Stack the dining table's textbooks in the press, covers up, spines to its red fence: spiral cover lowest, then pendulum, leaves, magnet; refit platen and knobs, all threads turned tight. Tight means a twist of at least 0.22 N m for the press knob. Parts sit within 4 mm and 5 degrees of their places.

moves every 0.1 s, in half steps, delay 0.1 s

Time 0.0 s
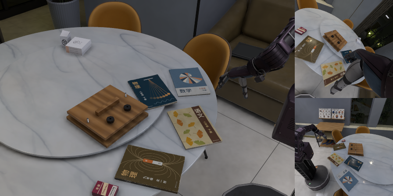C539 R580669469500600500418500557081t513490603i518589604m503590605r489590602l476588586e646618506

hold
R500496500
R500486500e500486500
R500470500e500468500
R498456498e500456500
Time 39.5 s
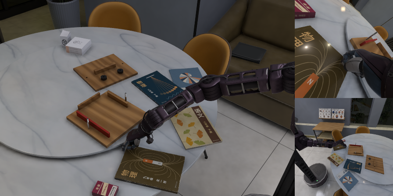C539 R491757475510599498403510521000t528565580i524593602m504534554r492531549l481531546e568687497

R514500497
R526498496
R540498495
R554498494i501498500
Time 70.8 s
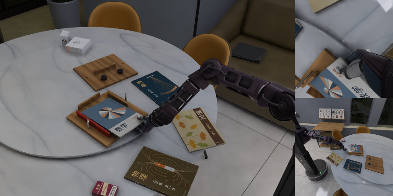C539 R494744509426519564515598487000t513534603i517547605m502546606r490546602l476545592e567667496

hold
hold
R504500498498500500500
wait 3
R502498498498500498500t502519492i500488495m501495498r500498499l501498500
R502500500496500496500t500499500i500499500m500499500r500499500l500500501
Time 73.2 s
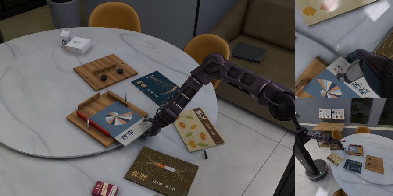C539 R501744502429534561526594478024t513521604i518558605m503558605r489558602l477560591e569662497

R459496519l500498500
R461498517
R469498512
R479498510l500498501
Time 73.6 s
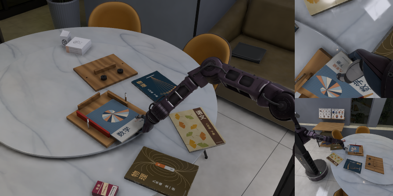C539 R493743506429534561526594478024t513521604i518557605m503557605r489558602l477559591e567666495

R486496507
Rl500499500
R505492492
R519482481
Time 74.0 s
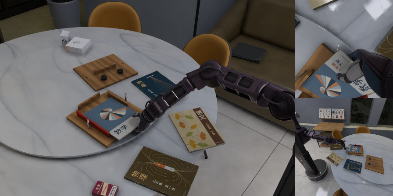C539 R489743508429534561526594478024t513521604i518557605m503557605r489558602l477558592e566668494

R530464470l500501500
R535446463502500502500
R533430460504500504500
R527424462504502504500
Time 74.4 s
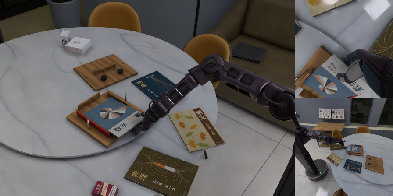C539 R495735501428533561525595479024t513521604i518558605m503558605r489558602l477559592e569659498

R520436470502502504500
R515456479502500504500
R507478489
hold
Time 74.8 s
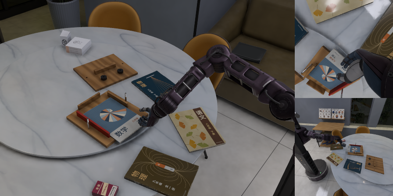C539 R498724496428530562522596480024t513521604i518557605m503558605r489558602l477559592e572653499

hold
hold
hold
R504512502500500498500
R509528507498500496500
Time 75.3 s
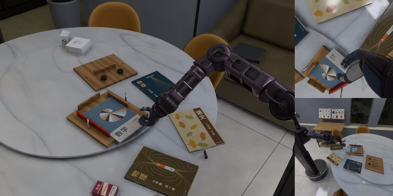C539 R499723496427529562522596481024t513521604i518557605m503558605r489558602l477559592e572653499

R515548513496500496500
R519566517496500496500
R515568515498500496500
R509564511498500496500
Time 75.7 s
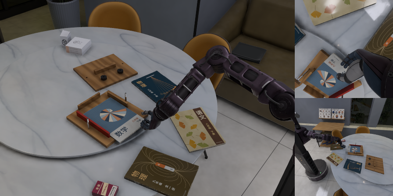C539 R501734499428533562525594478024t513521604i518557605m503558605r489558602l477559592e570657498

R497544512
R485528515
R471512518
R463504521
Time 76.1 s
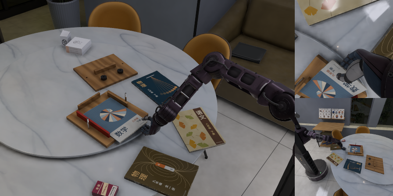C539 R500742502429534561526594478024t513521604i518557605m503558605r489558602l477559592e569661497

R461498519
R463498517
R469498512
R476498508
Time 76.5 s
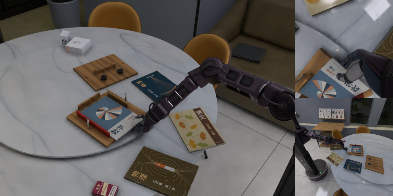C539 R493743506429534561526594478024t513521604i518557605m503557605r489558602l477559592e567666495

R486498505
hold
R507492491
R519482483
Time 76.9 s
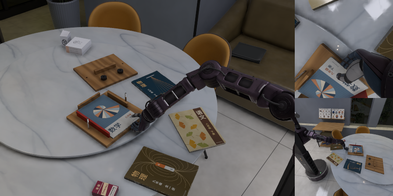C539 R489743507429534561526594478024t513521604i518557605m503557605r489558602l477559592e566668494

R530464472502500502500
R533446464
R531430460502500504500
R527424462504500506500
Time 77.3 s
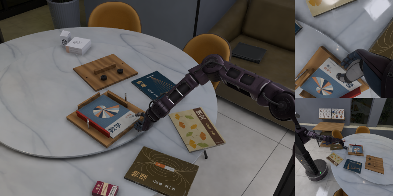C539 R494736502428533561525594478024t513521604i518557605m503557605r489558602l477559592e568661497

R520436470
R513456479502500502500
R505478490
hold
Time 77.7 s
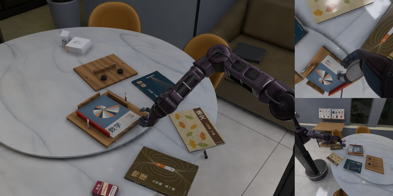C539 R498724496427530562523595480024t513521604i518557605m503557605r489558602l477559592e572653499

R502498498
hold
hold
B500500496
B500501485
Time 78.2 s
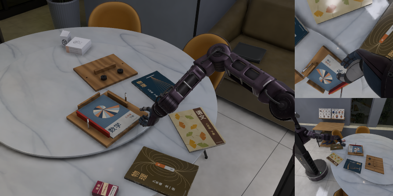C539 R499723496427530562523595481024t513521604i518557605m503557605r489558602l477559592e572653499

B499502469
B499503454
B499504442
B499505434
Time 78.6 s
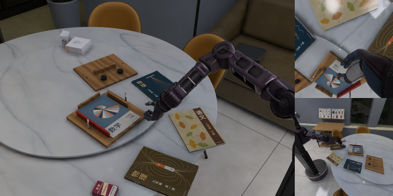C539 R506723508433530568521595479024t513521604i518557605m503557605r489558602l477559592e580653505

B499505430
B499504430
B499504437
B499504446
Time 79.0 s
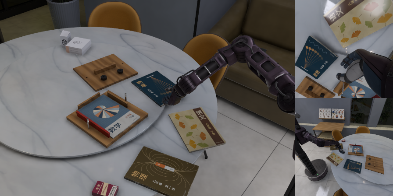C539 R530723534448530580516595475024t513521604i518557605m503557605r489558602l477559592e601653517

B500503459
B500501475
hold
hold
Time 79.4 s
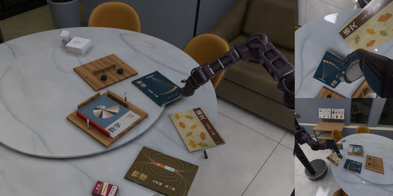C539 R547723548458530586513595473024t513521604i518557605m503557605r489558602l477559592e616653522

hold
hold
hold
hold
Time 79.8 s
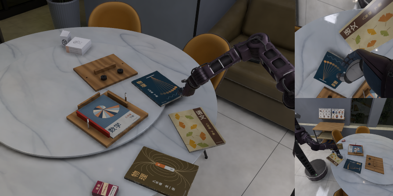C539 R547723548458530586513595473024t513521604i518557605m503557605r489558602l477559592e616653522

R505506510500496500500t500496500i500504500m500504500r500504500l500504500
R510516521498490498500
R519528541496482498500
R526538554496478496500
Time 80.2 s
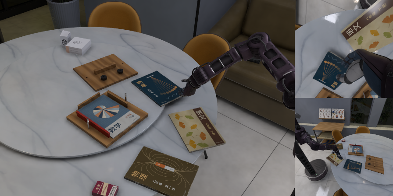C539 R548725552455531583515595473030t513518604i518561605m503561605r489561602l477563592e616652522

R526546552496478494500
R523554540493480490500
R518560521491484487500
R512560505491490483500
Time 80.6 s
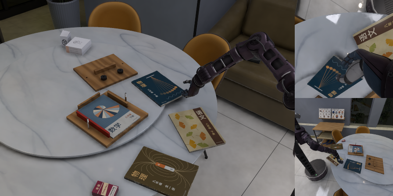C539 R553736562444537574524593472031t513517604i518561605m503561605r489562602l477563592e617652522

R508548493493496484500
R505530492495498490500
R502514494
R502504496498500498500
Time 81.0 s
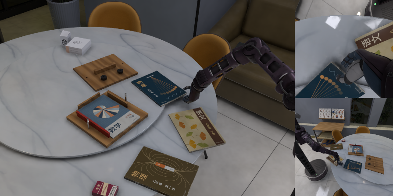C539 R554745561445545570533589468032t513517604i518561605m503561605r489562602l477563592e614658522

hold
hold
hold
R500504500
R498512500
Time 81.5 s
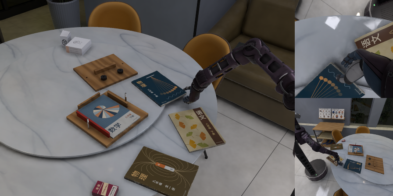C539 R554745561446546570534588468032t513517604i518561605m503561605r489562602l477563592e614658522

R494522504
R489524511
R481518521
R476510530
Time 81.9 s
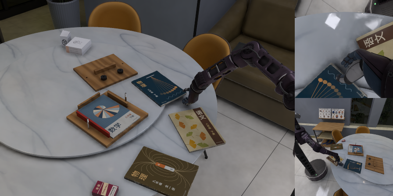C539 R553749563446546570534588468032t513517604i518561605m503561605r489562602l477563592e612663522

R472504534
R472500534502500500500
R478498526
R487498517
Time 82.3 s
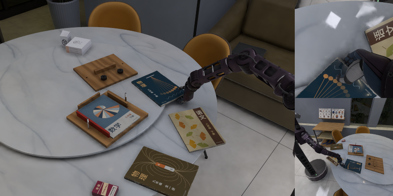C539 R548751570446546570534588468032t513517604i518561605m503561605r489562602l477563592e608670520

R494496506
R498496500
hold
hold
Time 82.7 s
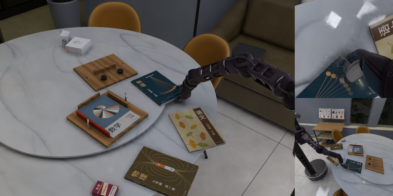C539 R546751572446546570534589468032t513517604i518562605m503561605r489562602l477564592e607673519

Ri500499500
Rt500505500i501500500m500495500r500494500l500501500
Ri500501500
Ri499500500m500495500r500494500
Rt500504500i499500500m500500499r500499499
Rm500501500r500500499
Rt500503500
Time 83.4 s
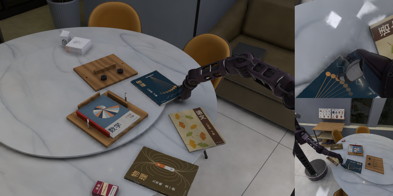C539 R546751572446546570534589468025t513522604i517562605m503557605r489557603l477565592e607673519

Rt500503500
Rt500503500
Rt500503500
Rt499503500
Rt499503500
Rt500503500
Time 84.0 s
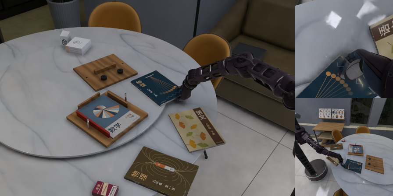C539 R546751572446546570534589468020t513528604i517563605m503559606r489559602l477565592e607673519

Rt500503500
Rt500503500
Rt500503500
Rt500503500
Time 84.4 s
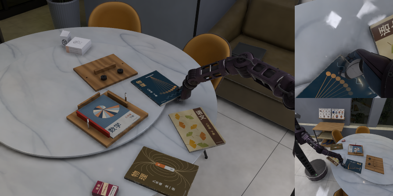C539 R546751572446546570534589468016t513532604i517563605m503559606r489559602l477565592e607673519

Rt500503500
Rt500503500
Rt500501499i500498500m500498499
Rt501513494i500491498m500495498r500498499
Rt503525486i500484496m500491497r501496499l500499500
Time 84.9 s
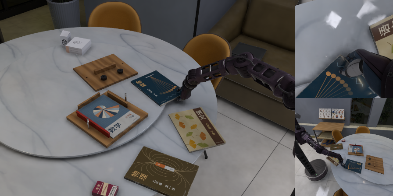C539 R546751572446546570534589468011t513536604i517562605m503558605r489559602l477565592e607673519

Rt505531479i500480494m500489496r501495499l500498500
R502494498502500502500i500483495m501489496r501495499
R502488496504500506500t505528481r500494499l500498500
R502478496511502511500
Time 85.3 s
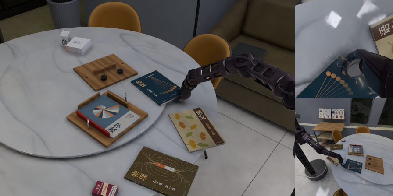C539 R546750572445545571533589469004t513541602i518558604m503556605r490557602l477564592e607673519

R502464496515502519500m500489496l500498500
R504452496520502525500r500494498l500498500
R504446496522502526500
R502436494520502525500
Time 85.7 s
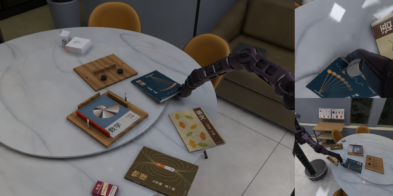C539 R546744573442530575522595478003t513541602i518557604m504556605r489557602l477561592e610666521

R502424494518502521500t505529480i499484495m500488496l500498500
R502408496515500517500
R500396498513500513500
R500392498511500511500t505532478i500487496l500498500
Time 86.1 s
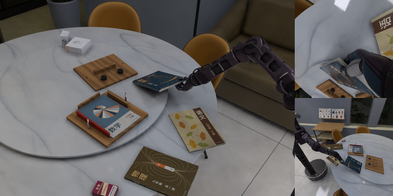C539 R546728572439512579508599491004t513539603i517555604m503556604r489555601l477560592e615655522

R500396500511500509500e530448498
R500410498511500509500
R500436500509500507500t506533477m501489496l500498500
R498460498
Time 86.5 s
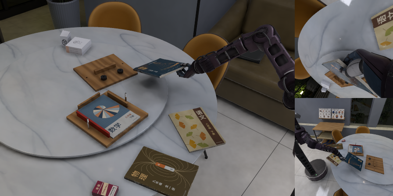C539 R546708572439503579502600498004t513538603i518555604m503556605r489555601l477558592e621642522

hold
R500494498r501497499l500498500
R500498500502500504500
hold
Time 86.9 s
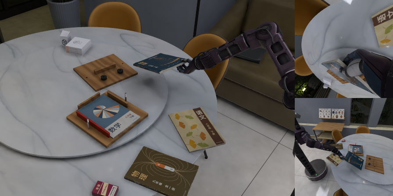C539 R546703572439501579501600499005t513538603i518555604m504556605r489555601l477556592e622640521

Rl500498500
R500496496
hold
R500496498502500504500l500501500 B501503505
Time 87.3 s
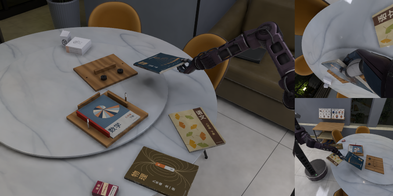C539 R546703572439501579501600499005t513538603i518555604m504556605r490556601l477554592e622640521

B505511518
B509523536
B512533551
B514540561
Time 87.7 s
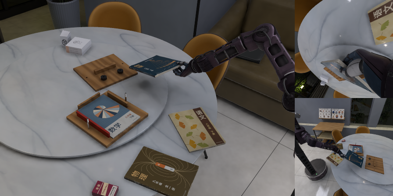C539 R537703563435500576500600499005t513538603i518555604m504556605r490556601l477555592e616640514

B515541563
B514536556
B511528544
B506516526
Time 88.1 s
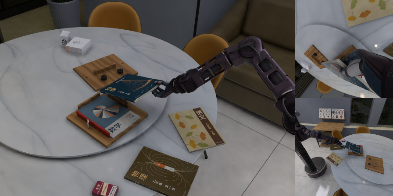C539 R510703519422500563500600500005t513538603i518554604m504556605r490556601l477555592e596640488

R504498506t506533476i499489497l500499500
hold
hold
R500494494502500502500
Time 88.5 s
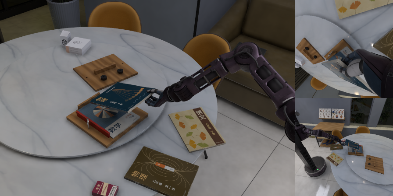C539 R505703510420500559500600500005t513539603i518555604m504556605r490556601l477554592e592640481

hold
hold
hold
R502498500
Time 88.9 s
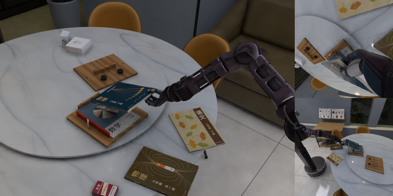C539 R504703509420500559500600500005t513539603i518555604m504557605r490556601l477554592e592640481

hold
hold
R501498488
R501502480
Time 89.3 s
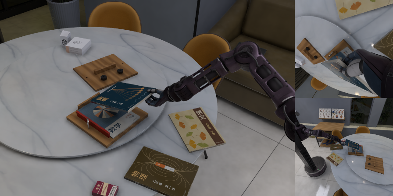C539 R505703509420500559500600500005t513539603i518555604m504556605r490556601l477554592e592640481

R500506468500502504500
R497508460
R497506462500502504500
R498502472
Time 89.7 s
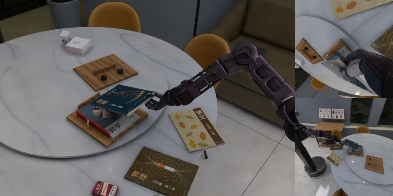C539 R505705504420500560500600500005t513539603i518555604m504557605r490556601l477554592e591642481

R501498486500502502500
Rt507533476m500488496l500501500
hold
R500498498
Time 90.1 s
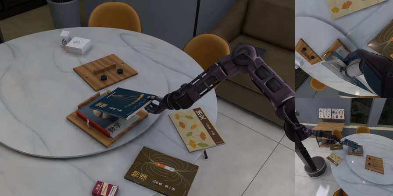C539 R504705500421500561500600500005t513539603i518555604m504556605r490556601l477554592e590643481

hold
R496500502l500499500
R490506507500500504500
R481516515500498504500
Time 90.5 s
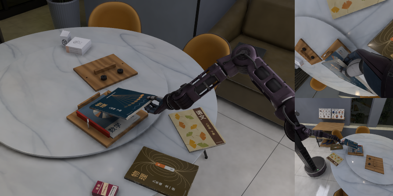C539 R504706501421500561500600500005t513539603i518555604m504556605r490556601l477555592e590643481

R470528526498498506500
R462534535496498506500
R460536535496496506500
R466530529
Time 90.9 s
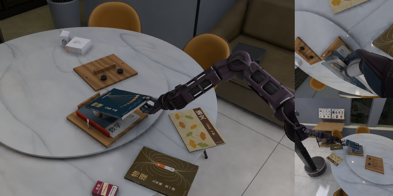C539 R498711506420500560498600498005t513539603i518555604m504556605r490556601l477554592e586650481

R476522522
R487510511500498504500
hold
R500496498
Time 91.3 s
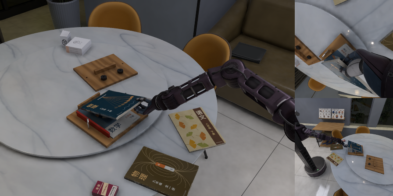C539 R492717511419499559497600497005t513539603i518555604m504557605r490556601l477554592e583657479

R500496498
hold
hold
R500498500
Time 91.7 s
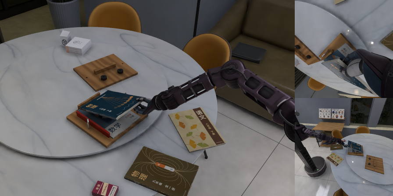C539 R492717511419499559497600497005t513539603i518555604m504556605r490556601l477554592e583658479

R500500500
R500502498
R500504498
R500506500500502502500
